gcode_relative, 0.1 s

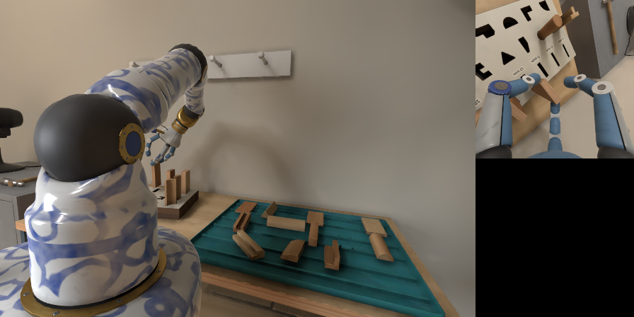R 593 364 169, -16 62 -76, 75 58 32, 47, tips 0 -34 146, 22 13 144, -31 19 146. Base. Camera -145 -261 314, 93 35 -15, 35 -93 3

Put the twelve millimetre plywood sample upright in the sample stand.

G91 G1 X0.0 Y0.0 Z0.0 A0.0 B0.0 C0.0 S32.7
